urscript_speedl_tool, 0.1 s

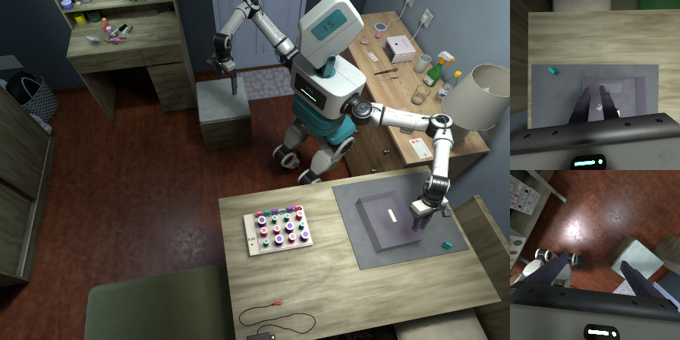R -156 1124 1169, 0 100 0, -62 0 78, 128. L 677 1218 430, 9 96 -28, -95 -1 -32, 24. Base. Camera 1375, -1 86 50, 100 1 0

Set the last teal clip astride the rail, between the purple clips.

speedl(in_tool([0.000, 0.000, 0.000, 0.00, 0.00, 0.00]), a=5) # right
rq_move(0) # right
speedl(in_tool([0.117, -0.174, 0.055, 0.26, 0.05, -0.71]), a=5) # left
rq_move(207) # left
set_base([0.000, 0.000, 0.00])
